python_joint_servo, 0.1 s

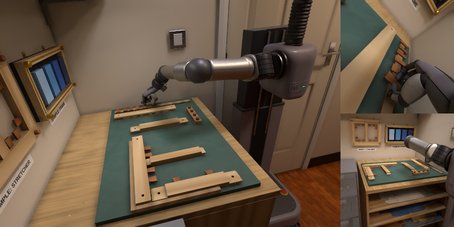R joints 118 72 -104 98 120 -64 -78, -171 -608 23, 0 0 -100, -27 -96 0, 4, tips 15 26 90, 16 50 91, 5 37 57, -9 34 51. Torso joints 718. Base. Camera 748 -654 449, -87 14 -46, 20 98 -8
arm.servo_j([2.063, 1.254, -1.820, 1.709, 2.101, -1.112, -1.357])
arm.gripper.move(0.004)
arm.move_thumb(0.015, 0.026, 0.090)
arm.move_index(0.016, 0.050, 0.091)
arm.move_middle(0.005, 0.037, 0.057)
arm.move_ring(-0.009, 0.034, 0.051)
torso.move(0.718)
base.move(0.000, 0.000, 0.000)

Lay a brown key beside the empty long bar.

arm.servo_j([2.061, 1.253, -1.825, 1.708, 2.096, -1.116, -1.351])
arm.gripper.move(0.001)
arm.move_thumb(0.015, 0.029, 0.089)
arm.move_index(0.015, 0.049, 0.090)
arm.move_middle(0.005, 0.037, 0.056)
arm.move_ring(-0.009, 0.034, 0.050)
